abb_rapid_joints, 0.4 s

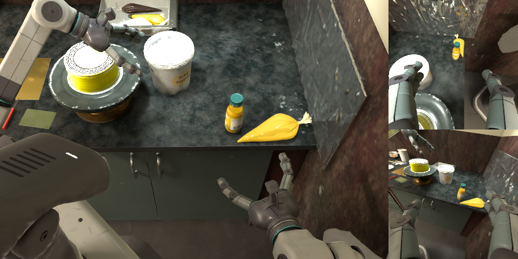R joints 11 36 -15 138 -119 58 -111, 399 -18 329, 51 79 -35, 86 -48 16, 122, tips 0 -70 146, 12 69 147, -12 69 147. L joints -6 50 38 108 -88 84 -131, 462 435 331, 59 -52 -62, -66 -75 0, 116, tips 0 66 148, 12 -67 148, -12 -67 148. Torso joints 349. Camera 37 -196 1033, 41 40 -82, 70 -72 0
T_ROB_R: MoveAbsJ [11.0,35.8,-15.2,137.9,-119.1,57.6,-110.9], vmax, fine, tool0;
T_ROB_R: g_MoveTo 121.8;
T_ROB_R: Set_thumb [0.0,-69.8,146.4];
T_ROB_R: Set_index [11.5,69.1,147.3];
T_ROB_R: Set_middle [-11.5,69.1,147.3];
T_ROB_L: MoveAbsJ [-6.4,50.5,37.7,107.8,-87.7,84.3,-131.3], vmax, fine, tool0;
T_ROB_L: g_MoveTo 116.1;
T_ROB_L: Set_thumb [0.0,66.5,147.8];
T_ROB_L: Set_index [11.5,-66.7,148.4];
T_ROB_L: Set_middle [-11.5,-66.7,148.4];
Set_torso [349.3];

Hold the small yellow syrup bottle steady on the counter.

T_ROB_R: MoveAbsJ [8.6,23.2,-25.4,124.5,-127.1,43.2,-111.9], vmax, fine, tool0;
T_ROB_R: g_MoveTo 114.7;
T_ROB_R: Set_thumb [0.0,-65.7,145.6];
T_ROB_R: Set_index [11.5,66.0,146.4];
T_ROB_R: Set_middle [-11.5,66.0,146.4];
T_ROB_L: MoveAbsJ [9.9,58.0,12.5,100.9,-88.0,81.2,-138.2], vmax, fine, tool0;
T_ROB_L: g_MoveTo 108.4;
T_ROB_L: Set_thumb [0.0,64.5,145.3];
T_ROB_L: Set_index [11.5,-61.2,146.2];
T_ROB_L: Set_middle [-11.5,-61.2,146.2];
